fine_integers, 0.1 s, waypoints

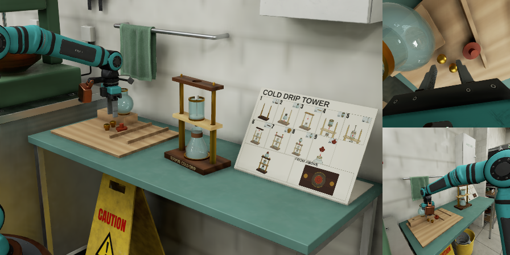R 681 175 859, 0 -1 -100, -10 -100 1, 47. Camera -262 -1679 1466, 56 77 -31, 81 -59 0
68104,17521,85888,31321,-1520,-22,4705

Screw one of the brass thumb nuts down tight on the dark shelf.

68315,18625,85179,31429,-55,21,4705
